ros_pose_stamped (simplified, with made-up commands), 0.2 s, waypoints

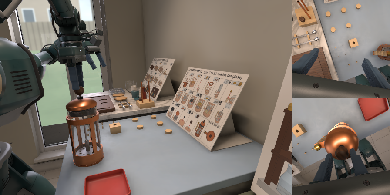R 279 -29 272, 1 0 -100, -27 -96 -1, 38. L 367 285 310, 36 -21 -91, -49 -87 0, 98. Base. Camera 326 -680 367, 26 93 -24, 96 -29 -6
right_pose: {position: {x: 0.2793, y: -0.0288, z: 0.2724}, orientation: {x: -0.991, y: 0.135, z: -0.004, w: 0.002}}
right_gripper: {position: 0.0382}
left_pose: {position: {x: 0.3667, y: 0.2846, z: 0.3104}, orientation: {x: 0.945, y: -0.250, z: 0.205, w: 0.054}}
left_gripper: {position: 0.0977}
base: {forward: 0.0000, left: 0.0000, turn_left: 0.000}

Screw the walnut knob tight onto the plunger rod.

right_pose: {position: {x: 0.2795, y: -0.0299, z: 0.2712}, orientation: {x: -0.942, y: -0.337, z: -0.006, w: 0.000}}
left_pose: {position: {x: 0.3664, y: 0.2846, z: 0.3099}, orientation: {x: 0.945, y: -0.250, z: 0.205, w: 0.054}}
base: {forward: -0.0003, left: 0.0000, turn_left: 0.000}
